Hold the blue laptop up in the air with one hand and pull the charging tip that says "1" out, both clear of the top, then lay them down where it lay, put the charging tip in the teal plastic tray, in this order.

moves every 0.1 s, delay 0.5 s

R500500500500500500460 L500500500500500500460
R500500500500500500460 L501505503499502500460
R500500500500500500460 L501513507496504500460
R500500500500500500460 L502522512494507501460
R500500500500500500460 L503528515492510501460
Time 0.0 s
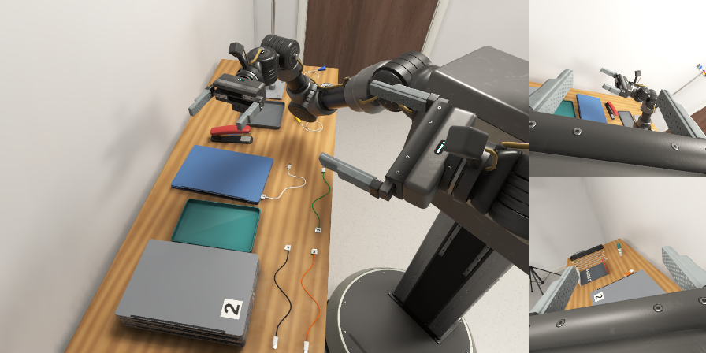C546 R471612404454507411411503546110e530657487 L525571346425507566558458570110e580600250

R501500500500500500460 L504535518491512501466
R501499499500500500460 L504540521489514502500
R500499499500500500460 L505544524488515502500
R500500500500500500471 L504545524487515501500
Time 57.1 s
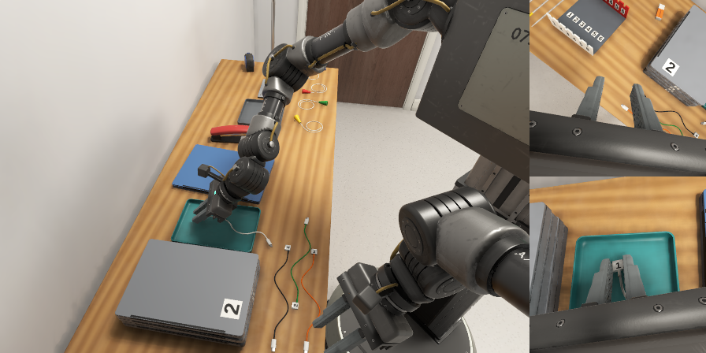C546 R450693400431572498498500600016e511618466 L521646305438576480470500595036e568563265

hold
hold
hold
hold
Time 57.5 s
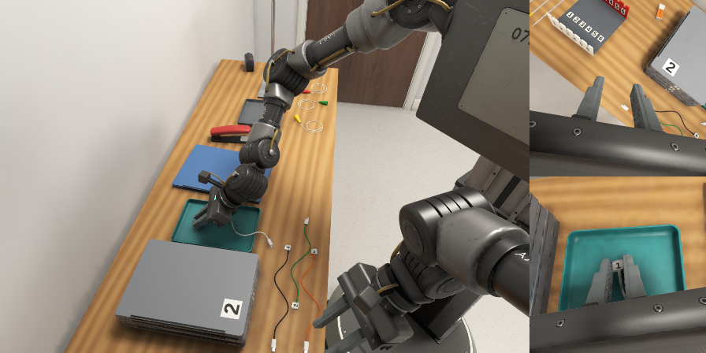C546 R449697400430572498497500600016e512620465 L521646305438576480470500595036e568563265

hold
hold
R496487501
R492473502
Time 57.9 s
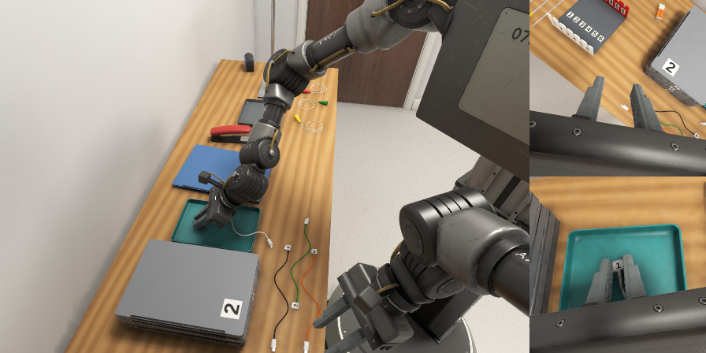C546 R449697400430572498497500600016e512620464 L521646305438576480470500595036e568563265

R491460502
R493455501
R493450501
R494450500
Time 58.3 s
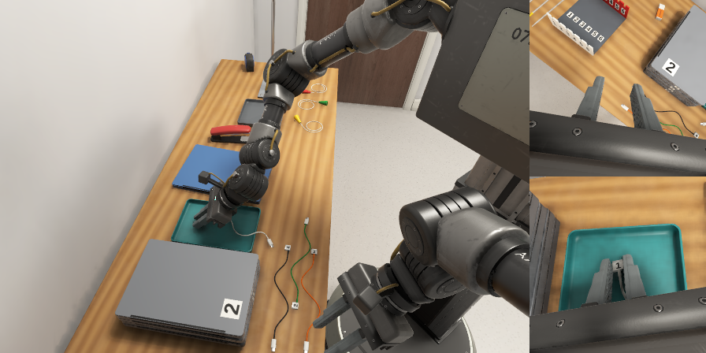C546 R449697400431572498497500600016e512620464 L521646305438576480470500595036e568563265

R494452501e508511496
R494456501
R496472502
R497494501
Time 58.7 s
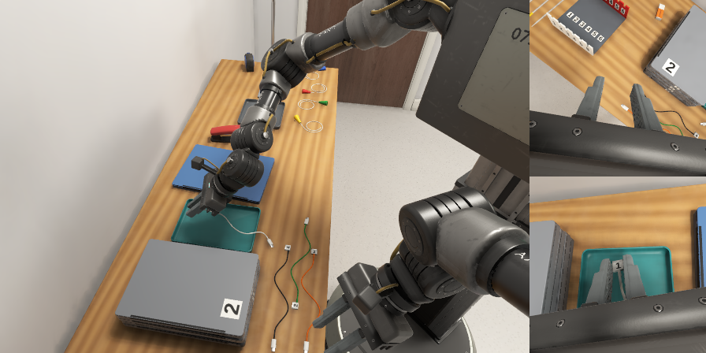C546 R446683401430572498497500600016e510615469 L521646305438576480470500595036e568563265

R499518499
R501536499
R503545500
R504547501
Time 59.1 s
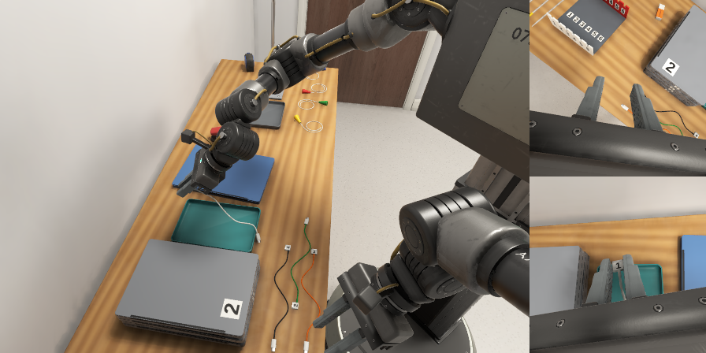C546 R444665401430572498497500600016e513618469 L521646305438576480470500595036e568563265

R503544501
R502540500
R502535500
R501530500
